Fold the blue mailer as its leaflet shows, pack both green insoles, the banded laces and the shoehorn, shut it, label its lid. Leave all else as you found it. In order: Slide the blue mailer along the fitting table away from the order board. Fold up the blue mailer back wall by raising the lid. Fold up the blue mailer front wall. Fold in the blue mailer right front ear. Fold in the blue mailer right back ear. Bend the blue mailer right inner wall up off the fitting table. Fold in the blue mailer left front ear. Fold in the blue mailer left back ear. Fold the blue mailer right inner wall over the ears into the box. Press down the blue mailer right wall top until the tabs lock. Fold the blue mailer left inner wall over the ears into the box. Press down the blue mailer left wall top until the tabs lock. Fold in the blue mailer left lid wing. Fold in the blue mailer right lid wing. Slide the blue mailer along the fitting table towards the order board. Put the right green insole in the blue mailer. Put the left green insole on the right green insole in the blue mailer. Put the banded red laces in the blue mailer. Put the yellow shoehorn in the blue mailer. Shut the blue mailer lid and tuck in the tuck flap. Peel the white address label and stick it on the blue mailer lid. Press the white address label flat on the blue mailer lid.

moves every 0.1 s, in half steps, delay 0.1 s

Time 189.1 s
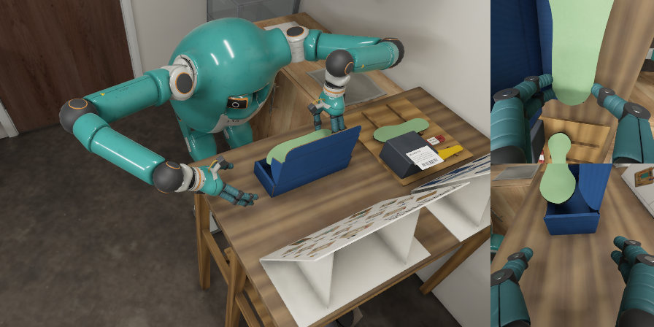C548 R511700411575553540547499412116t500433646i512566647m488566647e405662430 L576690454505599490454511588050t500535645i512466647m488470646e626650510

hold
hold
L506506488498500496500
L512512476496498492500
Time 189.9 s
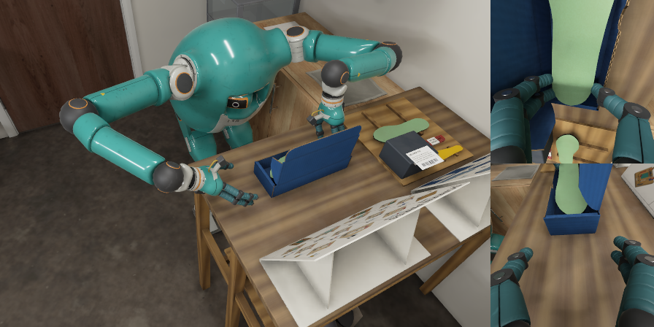C548 R511700412575553539547499412116t500433646i512566647m488566647e405662430 L579695448515598489454517587050t500535645i512466647m488470646e624651505

L498512498504498488500e486484488
L500504500e494492496
Le500496502
hold
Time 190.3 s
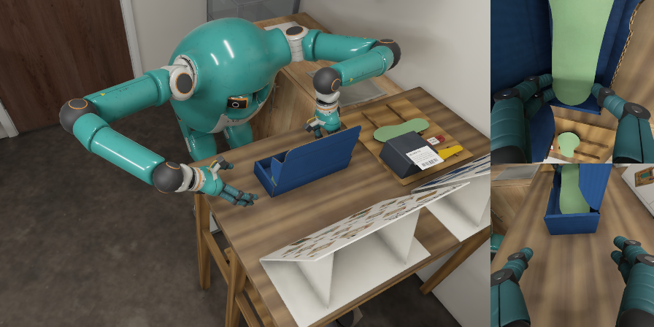C548 R511700411575553540547499412116t500433646i512566647m488566647e405662430 L579698447522597491455518587050t500535645i512466647m488470646e621648502

Lt500492499i500507498m500505499
Lt500497500i500502500m500502500
L500498500t500501500i500499500m500499500
Lt500502500i500498500m500498500
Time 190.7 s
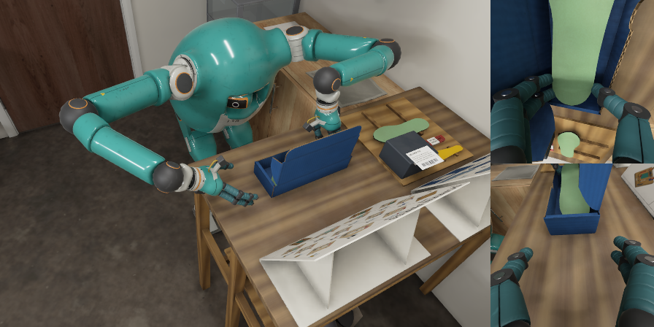C548 R511700411575553539547499412116t500433646i512566647m488566647e405662430 L579698447522597491455518587052t500536645i512465647m488469647e621648503

Lt500503500i500497500m500496500
Lt500503500i500497500
Lt500502500
Lt500501500
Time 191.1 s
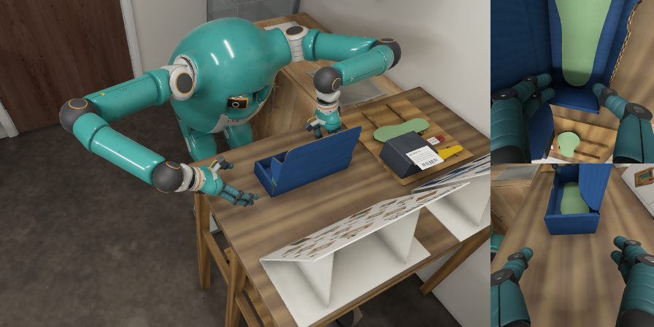C548 R511700412575553540547499412116t500433646i512566647m488566647e405662430 L579697447522597491455518587058t500539645i512463647m488466647e621648503

L500496502500500502500
L498480512500500508500
L498464530502502516500i500501500m500497500
L503458562504502524500i500501500
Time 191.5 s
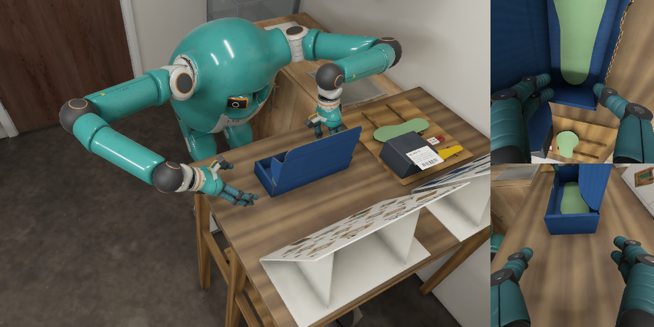C548 R511700411575553540547499412116t500433646i512566647m488566647e405662430 L578695449518598491454516587059t500539645i512462647m488465647e621647504

L513460588506502526500m500497500
L547472591506502520500
L583484583506502514500
L605490575506500508500
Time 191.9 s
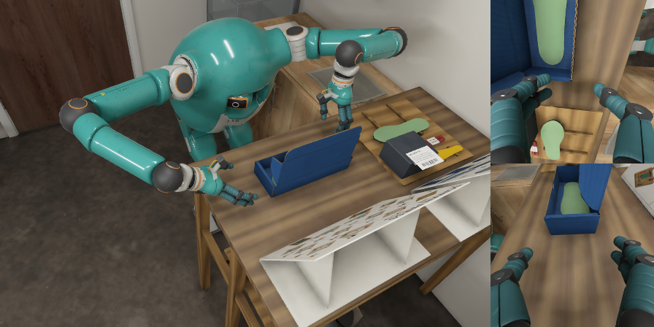C548 R511700412575553540547499412116t500433646i512566647m488566647e405662430 L585687467502600494454506588060t500539645i512462647m488463647e631647520

L611494567506500506500
L615496563504500504500e515502614
L617498559504500504500
L619502547
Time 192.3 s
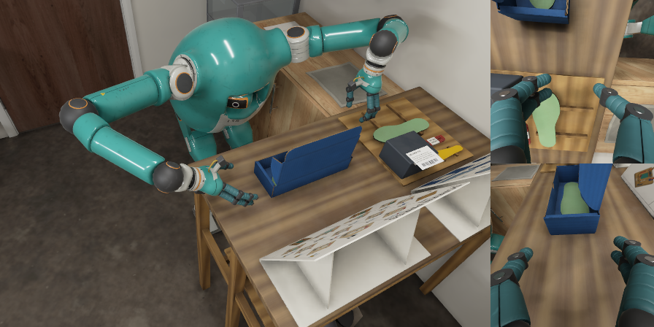C548 R511700411575553539547499412116t500433646i512566647m488566647e405662430 L609686481498600497454501589060t500539645i512462647m488462647e637649546

L624510532502500502500
L628512522
L630514520500502500500
L628514518
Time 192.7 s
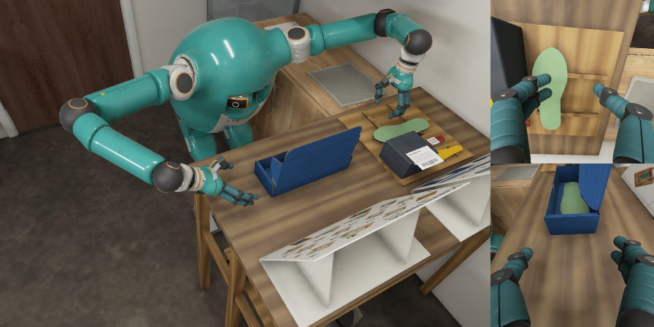C548 R511700411575553539547499412116t500433646i512566647m488566647e405662430 L635688488495600498454499589060t500539645i512462647m488462647e637650560

L626514516
L622514515
L610514513500502498500e504504478
L590512511
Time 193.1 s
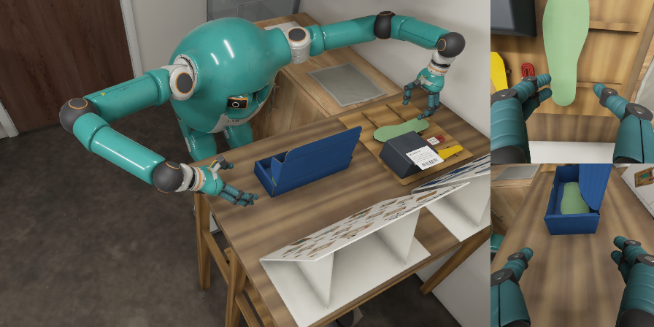C548 R511700412575553539547499412116t500433646i512566647m488566647e405662430 L662691492495600498454499589060t500539645i512462647m488462647e638653560

L564506507
L532504502
L510500500
hold
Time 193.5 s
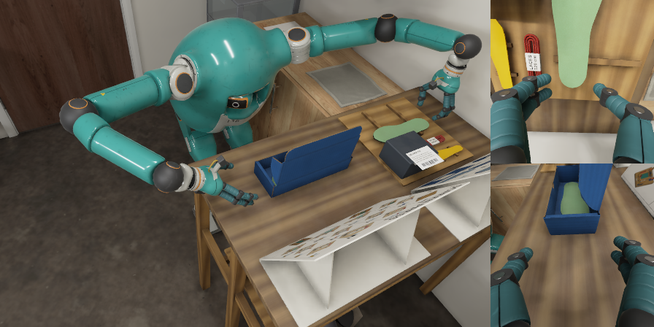C548 R511700412575553539547499412116t500433646i512566647m488566647e405662430 L673692494495600498455499589060t500539645i512462647m488462647e638653556

hold
L500500498
L500504498t500503500i500496500m500496500
L500522498
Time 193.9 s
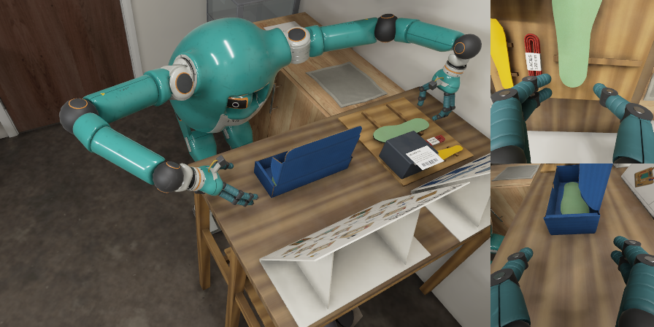C548 R511700412575553539547499412116t500433646i512566647m488566647e405662430 L673692494496600498455500589060t500539645i512462647m488462647e638653556

L500542500i500497500m500497500
L500552500
L500550500
L500544500
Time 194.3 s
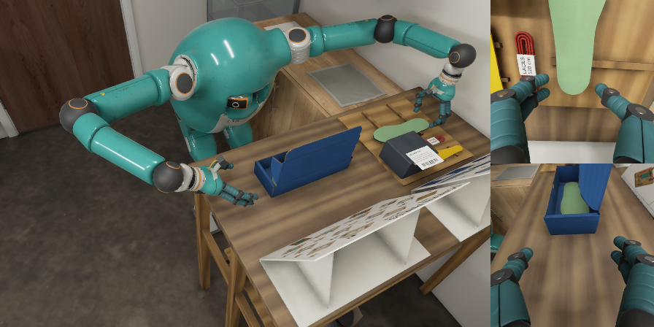C548 R511700412575553539547499412116t500433646i512566647m488566647e405662430 L673701494496600498455499589066t500542645i512459647m488459647e639655558

L500538500
L500524500
hold
hold
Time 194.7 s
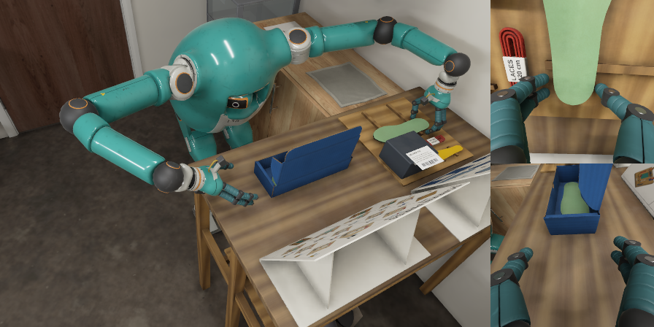C548 R511700412575553540547499412116t500433646i512566647m488566647e405662430 L673707494496600498455499589066t500542645i512459647m488459647e639657559

L500500500
Lt500496500i500504500m500504500
Lt500495500i500505500m500505500
Lt500495500i500505500m500505500
Lt500495500i500505500m500505500
Lt500495500i500505500m500505500
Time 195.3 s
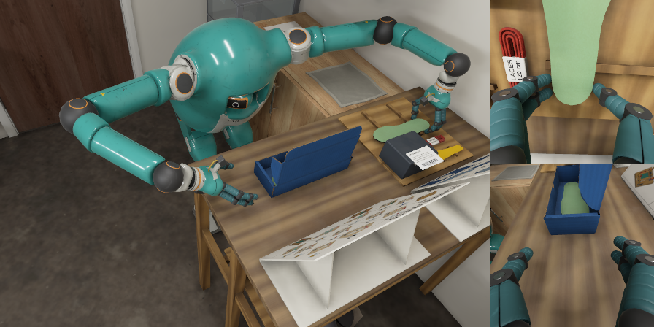C548 R511700412575553539547499412116t500433646i512566647m488566647e405662430 L673707494496600498455500589057t500538645i512463647m488463647e639657559

Lt500499500i500501500m500505500
Lt500501500m500505500
Lm500505500
Lm500501500
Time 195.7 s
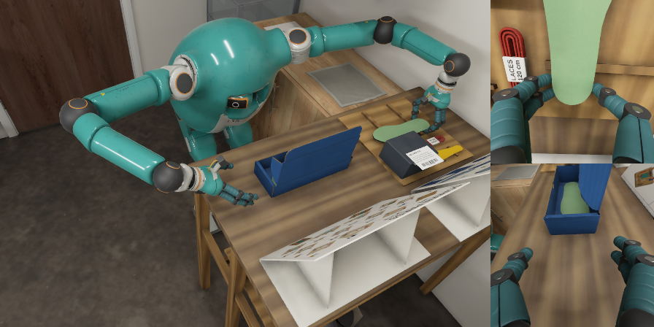C548 R511700412575553539547499412116t500433646i512566647m488566647e405662430 L673707494496600498455500589054t500537646i512464647m488468647e639657559

Lt500495499i500503499m500501499
Lt500490499i500506499m500504499
Lt500488498i500508499m500507499
Lm500507499
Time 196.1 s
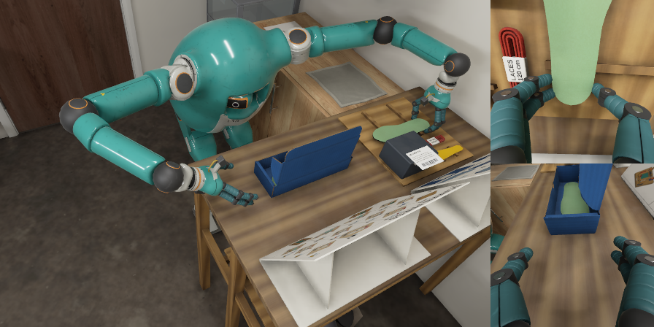C548 R511700412575553540547499412116t500433646i512566647m488566647e405662430 L673707494496600498455500589052t500536645i512465646m488469646e639657559

Li500509499m500508499
L500496500
L498480502
L492460506
L478450516
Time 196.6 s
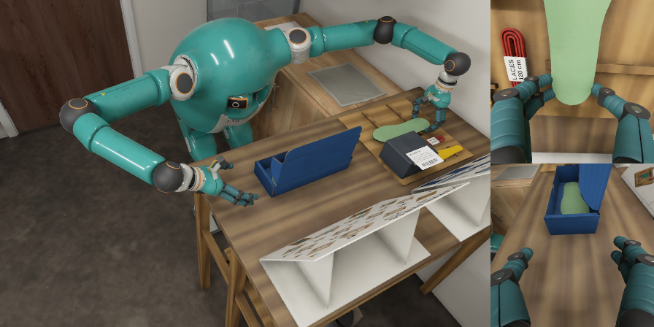C548 R511700412575553540547499412116t500433646i512566647m488566647e405662430 L673706494496600498455500589051t500535645i512465647m488469646e639657559

L458450527
L436458527
L418466517
L404476499
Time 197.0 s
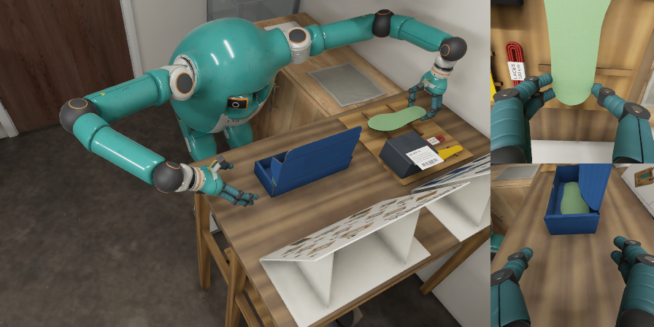C548 R511700412575553540547499412116t500433646i512566647m488566647e405662430 L665696498496600498455500589051t500535645i512465647m488469646e637653566

L400484485500498502500
L396486477
L394486475e500488488
L396488471e504492476
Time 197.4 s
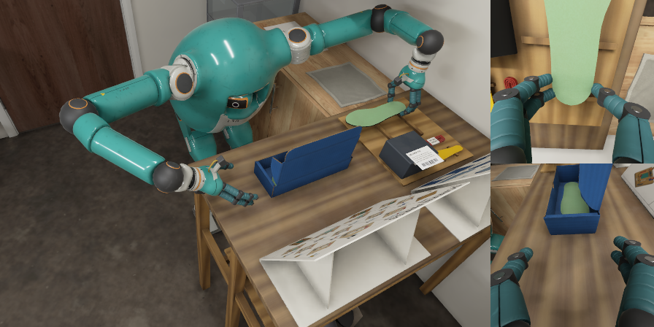C548 R511700412575553540547499412116t500433646i512566647m488566647e405662430 L644691496496600498454500589051t500535645i512465647m488469646e636651569

L398490465498498500500
L401494459
L403496453498500498500
L405498449498500498500
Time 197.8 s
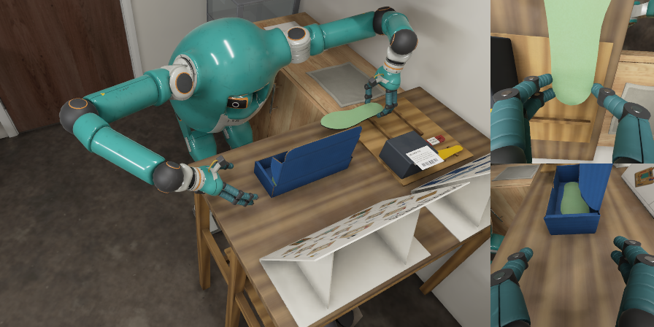C548 R511700412575553540547499412116t500433646i512566647m488566647e405662430 L621689489497600497453501588051t500535645i512465647m488469646e637650561

L405498447496500498500e501496418
L405498447496500498500e495492414
L405498447496500498500
L407498447498500498500
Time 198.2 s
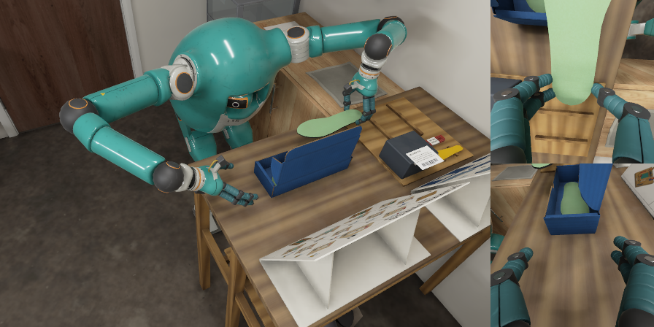C548 R511700412575553539547499412116t500433646i512566647m488566647e405662430 L601689478499600495454504588051t500535645i512465647m488469646e637649543

L409498443496500496500
L423504433494500494500
L439508425494500494500
L457508433494500496500e465494432
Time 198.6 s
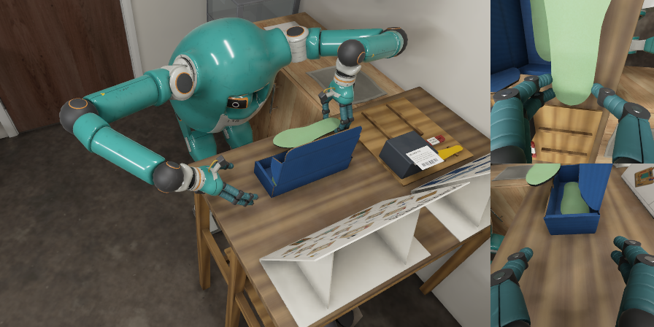C548 R511700412575553539547499412116t500433646i512566647m488566647e405662430 L582689465503600492454508588051t500535645i512465647m488469646e631648521

L473506446
L488504472496500498500
hold
L500500500
